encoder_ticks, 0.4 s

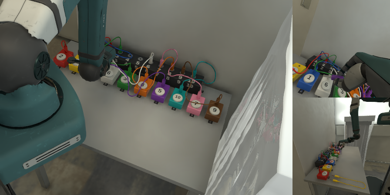R joints -38 74 117 -70 20, 434 323 875, 19 41 -89, 88 34 34, 2, tips 16 34 124, 16 59 125, 7 45 63. Torso joints 831. Base. Camera -12 -411 1653, 46 48 -75, 79 -60 9
1618,2888,3380,1248,2275,2,16,34,124,16,59,125,7,45,63,831,0,0,2048

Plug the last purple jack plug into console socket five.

1674,2811,3375,1315,1951,0,18,48,119,18,45,121,7,45,63,831,0,0,2048
